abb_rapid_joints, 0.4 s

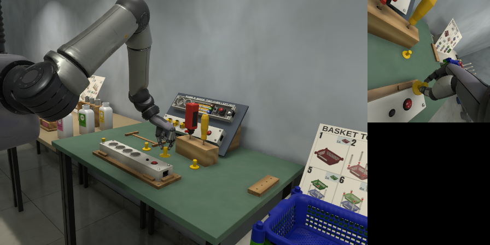R joints 137 14 14 112 -80 -58 134, 460 -227 107, -10 -4 -99, 34 -94 1, 3, tips 13 29 104, 13 52 105, 5 38 53, -8 36 47. Torso joints 763. Base. Camera -307 -666 433, 87 42 -26, 45 -89 5
MoveAbsJ [137.1,13.9,14.2,112.3,-80.3,-57.9,134.2], vmax, fine, tool0;
g_MoveTo 2.9;
Set_thumb [12.7,29.4,103.8];
Set_index [13.2,52.0,104.8];
Set_middle [5.5,37.9,53.0];
Set_ring [-8.4,36.1,46.5];
Set_torso [762.5];
Set_base [0.0,0.0,0.0];

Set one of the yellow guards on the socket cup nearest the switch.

MoveAbsJ [131.5,2.0,27.2,106.2,-71.6,-64.4,135.8], vmax, fine, tool0;
g_MoveTo 0.0;
Set_thumb [13.7,40.4,100.0];
Set_index [14.8,41.9,101.3];
Set_middle [5.5,38.0,52.9];
